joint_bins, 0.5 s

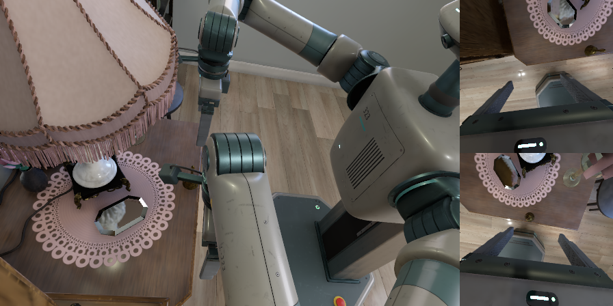R joints 98 32 -82 116 101 -98 84, 511 -107 232, 2 1 -100, 3 -100 -1, 122. L joints 99 47 -82 125 103 -98 79, 479 210 225, 0 0 -100, 0 -100 0, 128. Torso joints 425. Camera 540 441 766, -15 -64 -75, -98 1 19

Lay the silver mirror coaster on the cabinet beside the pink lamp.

102 111 115 146 60 159 102 227 126 173 134 141 130 120 96 255 128
